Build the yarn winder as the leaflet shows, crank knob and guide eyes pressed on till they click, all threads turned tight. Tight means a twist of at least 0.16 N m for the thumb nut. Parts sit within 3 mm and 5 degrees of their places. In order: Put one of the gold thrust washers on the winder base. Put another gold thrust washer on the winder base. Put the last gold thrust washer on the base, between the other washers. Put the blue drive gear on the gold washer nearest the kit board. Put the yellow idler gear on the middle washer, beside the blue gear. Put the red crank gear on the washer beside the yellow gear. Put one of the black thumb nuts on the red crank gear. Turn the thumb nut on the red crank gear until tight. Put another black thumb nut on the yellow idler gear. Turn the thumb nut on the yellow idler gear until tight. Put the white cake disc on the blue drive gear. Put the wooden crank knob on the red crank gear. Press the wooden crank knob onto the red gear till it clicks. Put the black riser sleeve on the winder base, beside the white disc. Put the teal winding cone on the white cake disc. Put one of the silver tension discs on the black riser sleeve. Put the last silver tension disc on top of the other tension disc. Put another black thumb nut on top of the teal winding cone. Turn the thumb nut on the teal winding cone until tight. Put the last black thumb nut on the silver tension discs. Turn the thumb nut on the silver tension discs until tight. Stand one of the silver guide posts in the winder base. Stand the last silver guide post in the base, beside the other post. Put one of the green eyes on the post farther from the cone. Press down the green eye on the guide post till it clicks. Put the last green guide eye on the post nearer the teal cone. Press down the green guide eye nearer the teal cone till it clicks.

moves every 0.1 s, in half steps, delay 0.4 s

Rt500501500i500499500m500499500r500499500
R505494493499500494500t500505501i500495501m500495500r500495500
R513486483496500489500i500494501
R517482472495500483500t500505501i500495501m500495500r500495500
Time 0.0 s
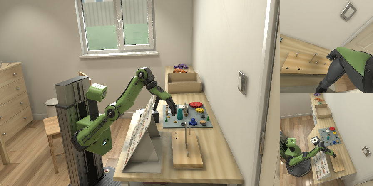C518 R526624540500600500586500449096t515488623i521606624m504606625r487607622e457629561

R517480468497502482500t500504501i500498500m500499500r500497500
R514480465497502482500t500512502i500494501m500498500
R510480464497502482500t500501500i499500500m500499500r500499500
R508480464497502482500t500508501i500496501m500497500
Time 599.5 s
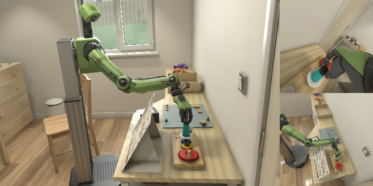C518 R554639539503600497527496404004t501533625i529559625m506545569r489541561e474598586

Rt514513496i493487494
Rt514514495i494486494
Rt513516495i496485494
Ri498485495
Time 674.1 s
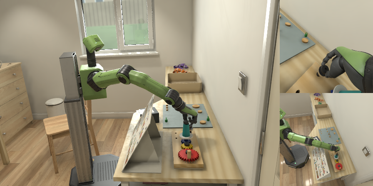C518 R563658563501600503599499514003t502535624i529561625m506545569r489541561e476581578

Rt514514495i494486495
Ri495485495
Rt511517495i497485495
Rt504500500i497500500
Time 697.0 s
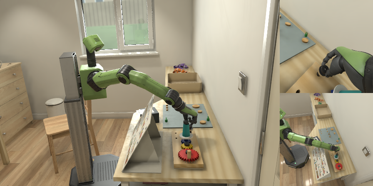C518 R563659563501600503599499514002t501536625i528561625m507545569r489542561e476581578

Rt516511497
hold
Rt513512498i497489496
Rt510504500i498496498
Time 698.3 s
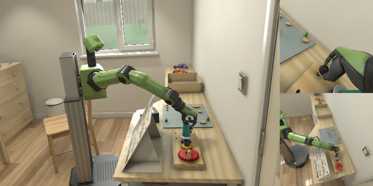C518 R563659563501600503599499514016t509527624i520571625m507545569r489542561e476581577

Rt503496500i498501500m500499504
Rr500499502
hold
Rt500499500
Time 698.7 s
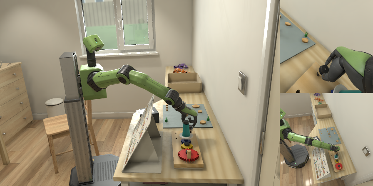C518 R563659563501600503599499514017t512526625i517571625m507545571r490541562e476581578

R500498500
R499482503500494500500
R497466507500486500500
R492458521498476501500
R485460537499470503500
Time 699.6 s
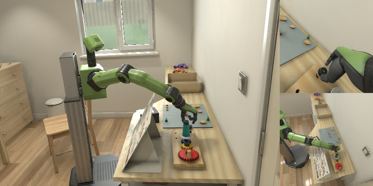C518 R562653564500600503597499522021t515522625i515572625m507544575r490540566e476579578

R474470558501462502500
R471470557503462501500
R469470556502462499500
R469472556502462499500
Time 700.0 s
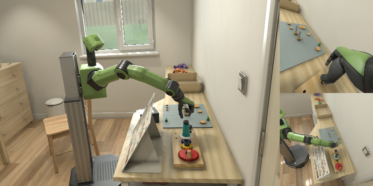C518 R558646576497600503587501550021t515522625i515572625m507544575r490540566e474572579

R467472557500464500500
R466470556500464500500
R465470554500464500500
R463472550502464499500
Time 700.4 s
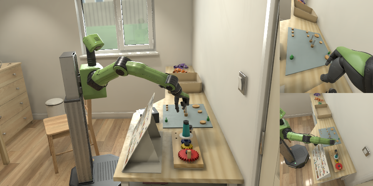C518 R552640588497600502570500571021t515522625i515572625m507544575r490540566e472567580

R466476544502468499500
R472480535500474500500
R483488522500484500500
hold
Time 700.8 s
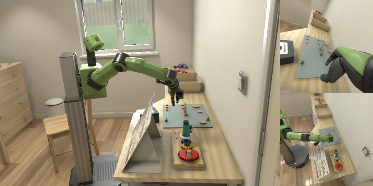C518 R546635598497600501553500585021t515522625i515572625m507544575r490540566e470563582

hold
hold
hold
hold
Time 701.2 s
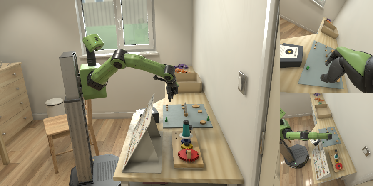C518 R541631605498600501536500593021t515522625i515572625m507544575r490540566e469559583

B499500505
B498500514
B496500527
B494500539
R500498504 B493500550
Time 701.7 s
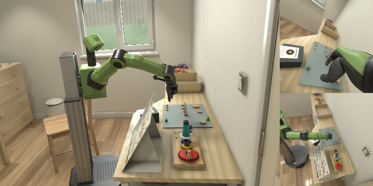C518 R540631605497600501536500593021t515522625i515572625m507544575r490540566e468559583

B491500559
B490499567
B489499573
R499500503 B489499578
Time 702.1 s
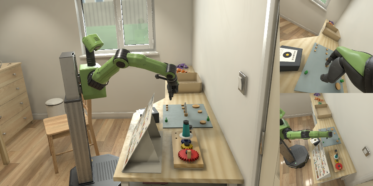C518 R544631617497600501528500596021t515522625i515572625m507544575r490540566e475559591

B488499581
B487499584
B487499584
B488499583
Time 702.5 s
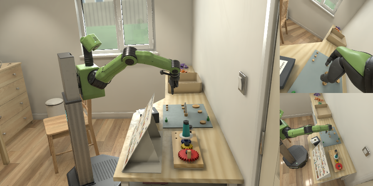C518 R548630642497600500512500599021t515522625i515572625m507544575r490540566e483559603

B489499579
B489499574
B490499567
B491499559
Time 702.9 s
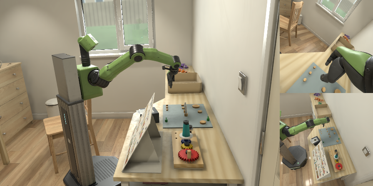C518 R545631681497600500485500599021t515522625i515572625m507544575r490540566e494559630

B493499549
R502500500 B494499539
R502500499 B496500528
B498500516
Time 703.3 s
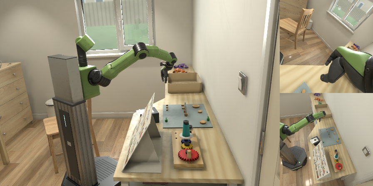C518 R537631708497600499467500595021t515522625i515572625m507544575r490540566e497559645

R502500499 B501500506
R502500499 B507500501
B518500499
B530500500
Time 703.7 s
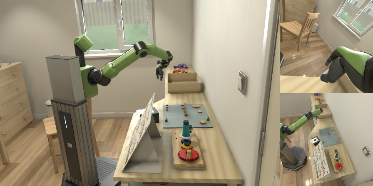C518 R530631724498600499456500590021t515522625i515572625m507544575r490540566e497559657

B541500500
B549500501
B557500500
B563500500
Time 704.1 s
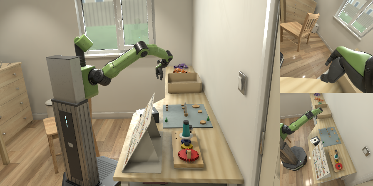C518 R532630728498600499456500590021t515522625i515572625m507544575r490540566e500559663

B568500499
B571500499
B572500498
B572500498
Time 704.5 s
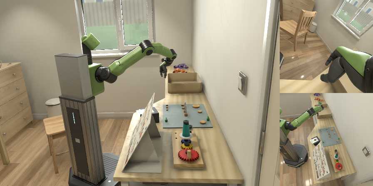C518 R541630744498600499456500590021t515522625i515572625m507544575r490540566e509559676

B569500498
B564500499
B557500499
B549500499
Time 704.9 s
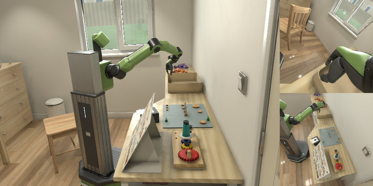C518 R559631771497600499456500590021t515522625i515572625m507544575r490540566e528559706

B541500499
B530500499
B519500499
hold
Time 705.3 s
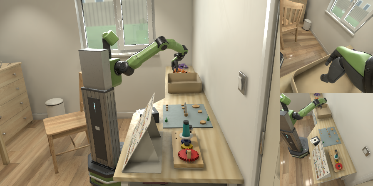C518 R573631792497600499456500590021t515522625i515572625m507544575r490540566e540559726

B502500495
B501500486
B502500473
R502502501 B503500463
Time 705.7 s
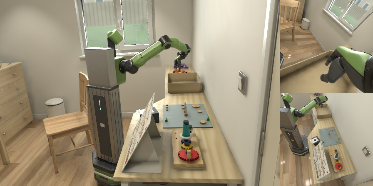C518 R579631801497600498456500590021t515522625i515572625m507544575r490540566e545559733

R502500499 B504500453
B505499445
B505499436
R500500498 B505499430
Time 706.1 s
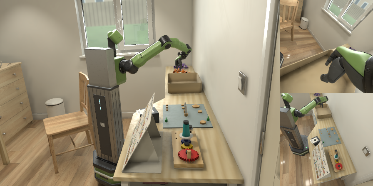C518 R581630796498600499460500591021t515522625i515572625m507544575r490540566e545559730

R500500498 B506499425
B507499421
B507499416
B507499415
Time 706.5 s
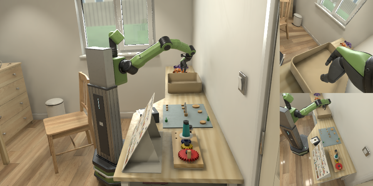C518 R589631774497600499474500597021t515522625i515572625m507544575r490540566e543559714

B507499415
B507499416
B506499418
B506499422
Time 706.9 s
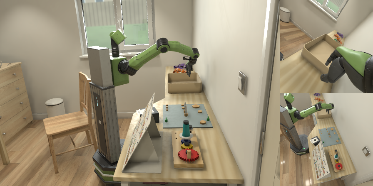C518 R594631734497600500499500600021t515522625i515572625m507544575r490540566e533560685

B505499428
B505499434
B504499442
B504499451
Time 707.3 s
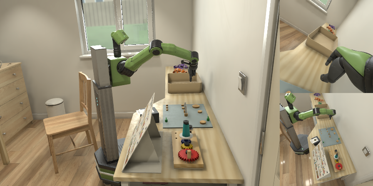C518 R590631702497600501520500598021t515522625i515572625m507544575r490540566e522560668

B503499460
B502499470
R501500504 B501499480
hold
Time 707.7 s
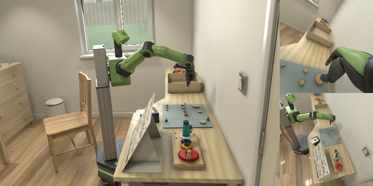C518 R579631671497600501540500592021t515522625i515572625m507544575r490540566e505560651

hold
hold
R500512487505514503500t500506500i500496500 B500500500
R499524473512526509500
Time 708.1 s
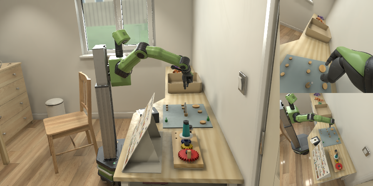C518 R574631660498600502547500588021t515522625i515572625m507544575r490540566e500560648

R499532463516534510500i500496500
R499532463516534510500i500499500
R498532466516534510500t500506499i500494499m500500498r500500499
R498532466513534510500t500502500i500499500m499500500r500501500
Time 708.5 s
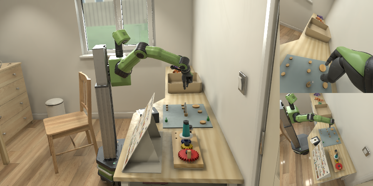C518 R574631660497600503550499587019t515523625i515571625m507544575r490540566e499560647

R498532466513534510500t501507498i501494499m500500499r500500499
R498532466515534509500t500497500i500501500m500500501r500500501
R497532467515534509500
R497532467513534510500i499502501
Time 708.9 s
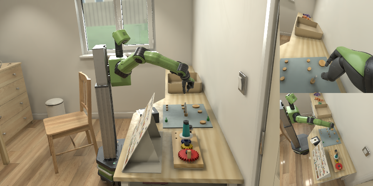C518 R573638653492598515569495572011t515529624i515567625m507544574r490540566e497567641

R497534467513534510500
R498536468513534510500
R496538472512532509500
R498536478509528505500
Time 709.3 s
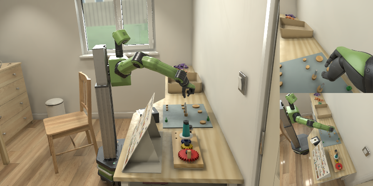C518 R572644646490596528585494553009t515530624i516565625m507544574r490540566e494573636

R499524488505518503500
hold
R500500500
hold
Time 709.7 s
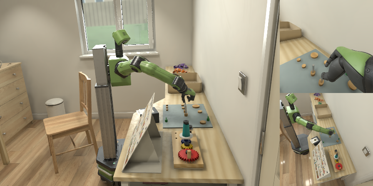C518 R572651640491592539595496531012t515528624i515566626m507544574r490540567e492579632

R500502500
R500516503500504500500
R498530507500508500500
R498542507500512500500
